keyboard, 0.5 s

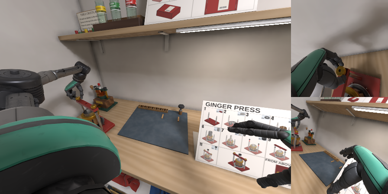R 243 255 146, -48 77 43, -12 -54 83, 96, tips 15 -12 123, 21 106 124, 4 106 125, -13 107 122, -28 104 102. L -484 301 587, -1 100 1, 99 1 13, 25, tips 15 -27 124, 24 -67 125, 6 -68 126, -9 -40 66, -21 -39 60. Base. Head 46 26. Camera 527, -3 48 88, 100 5 0

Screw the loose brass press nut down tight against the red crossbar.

L> a1 x19 thumb 2 -26 -10 index -2 13 -4 middle -1 12 -6 ring 0 0 -5 little 0 0 -3
